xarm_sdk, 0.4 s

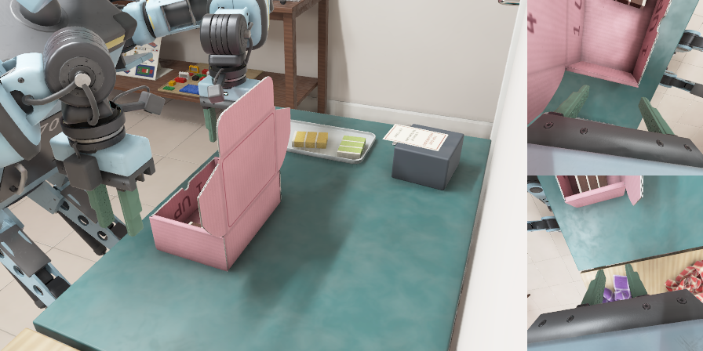R 534 -292 198, 0 1 -100, 100 1 0, 36. L 490 88 116, 1 1 -100, -100 -1 -1, 88. Base. Camera 942 -665 583, -39 75 -54, 90 43 -5
right.set_servo_cartesian([533.9, -291.7, 197.6, -179.8, -0.5, 90.6])
right.set_gripper_position(276)
left.set_servo_cartesian([489.9, 88.0, 116.2, -179.5, 0.5, -89.4])
left.set_gripper_position(682)
base.move(0.0, 0.0, 0.0)

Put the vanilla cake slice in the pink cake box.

right.set_servo_cartesian([534.1, -291.6, 197.8, -179.8, -0.4, 90.6])
left.set_servo_cartesian([505.6, 206.0, 109.7, -179.8, 0.7, -84.6])
base.move(-0.1, 0.0, 0.0)
